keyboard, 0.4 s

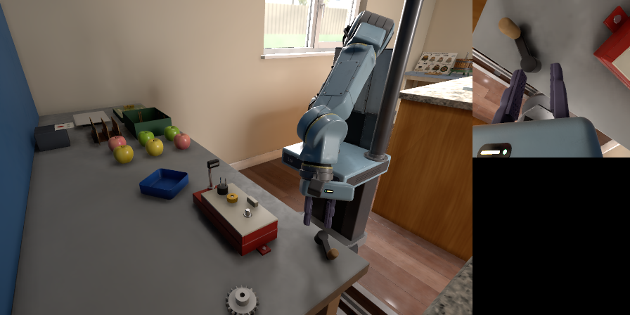R 157 355 443, -11 93 -35, -99 -8 10, 33. Camera 1214, 0 42 91, 100 1 0

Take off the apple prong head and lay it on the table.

> a44 r34 w35 k7 e14 j2 z3
